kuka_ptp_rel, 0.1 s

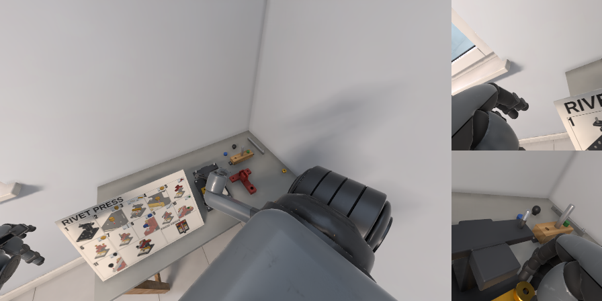R joints -14 18 -19 103 -26 -75 99, 447 -334 843, 18 6 -98, 34 -94 1, 23, tips 14 28 123, 25 68 125, 6 67 124, -13 40 64. L joints 13 51 -23 122 25 -80 53, 557 267 1057, 0 -2 -100, -98 -18 0, 96, tips 17 13 122, 29 -106 123, 6 -107 125, -18 -107 121. Torso joints 792. Base. Head -44 47. Camera 108 -55 1547, 49 -48 -73, -70 -71 0

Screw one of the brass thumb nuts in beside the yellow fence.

R: PTP_REL {A1 -1.42, A2 6.47, A3 -0.65, A4 1.85, A5 6.37, A6 7.51, A7 -6.82}
R: GRIP(27.3)
R: SET_thumb({thumb_x 0.0, thumb_y -1.0, thumb_z 0.1})
R: SET_index({index_x 0.0, index_y 1.3, index_z -0.1})
R: SET_middle({middle_x 0.0, middle_y 1.2, middle_z 0.1})
L: PTP_REL {A1 0.14, A2 0.00, A3 0.04, A4 -0.05, A5 0.14, A6 -0.10, A7 -0.05}
SET_torso({t1 -1.0})
